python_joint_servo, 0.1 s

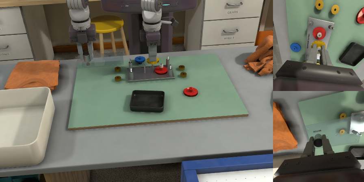R joints 9 22 32 99 1 27 -15, 419 -244 882, 0 1 -100, -11 99 1, 27. L joints -28 26 34 93 0 26 -55, 396 14 856, 1 0 -100, 99 12 1, 15. Torso joints 695. Base. Camera 1485 22 1493, -80 -6 -59, -4 100 -5
right.servo_j([0.153, 0.383, 0.560, 1.724, 0.010, 0.478, -0.270])
right.gripper.move(0.027)
left.servo_j([-0.482, 0.458, 0.601, 1.629, -0.007, 0.445, -0.964])
left.gripper.move(0.015)
torso.move(0.695)
base.move(0.000, 0.000, 0.000)

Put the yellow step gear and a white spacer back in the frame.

right.servo_j([0.154, 0.382, 0.559, 1.724, 0.012, 0.479, -0.273])
right.gripper.move(0.018)
left.servo_j([-0.486, 0.457, 0.602, 1.632, -0.001, 0.445, -0.966])
left.gripper.move(0.009)
